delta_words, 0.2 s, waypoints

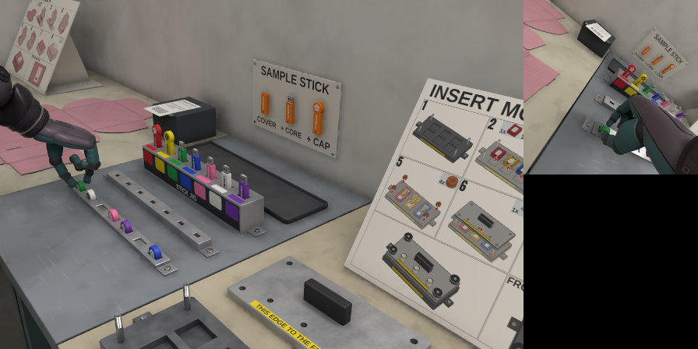R -340 417 871, 4 100 3, 82 -5 57, 4, tips 15 33 124, 15 60 126, 7 43 74, -10 40 66, -21 39 59. Base. Camera 447, 0 42 91, 100 -1 0

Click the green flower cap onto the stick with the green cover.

R right 1 down 6 tipaway 0 close 4t500504500i501494500m500500500r500500499l500500500 B500500500
